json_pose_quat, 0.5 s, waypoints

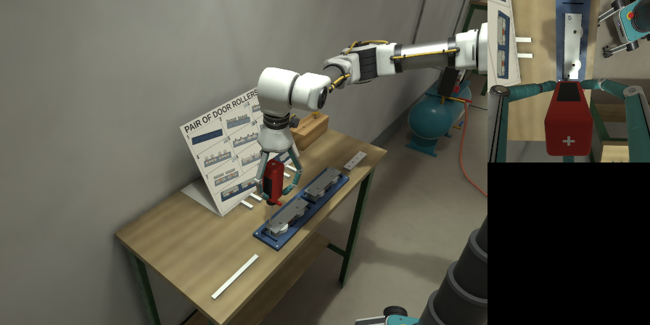R 574 10 173, 0 0 -100, -54 84 0, 43, tips 0 -29 199, 25 13 198, -24 13 199. Base. Camera 490 732 801, 18 -78 -60, -98 -21 -1
{"arm": {"position": [0.574, 0.010, 0.173], "rotation": [0.001, -0.280, 0.960, -0.001], "gripper": 0.043, "thumb": [0.000, -0.029, 0.199], "index": [0.025, 0.013, 0.198], "middle": [-0.024, 0.013, 0.199]}, "base": [0.000, 0.000, 0.000]}

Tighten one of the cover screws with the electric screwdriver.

{"arm": {"position": [0.574, 0.010, 0.171], "gripper": 0.029, "thumb": [0.001, -0.012, 0.195], "index": [0.005, -0.002, 0.191], "middle": [-0.009, 0.004, 0.194]}}
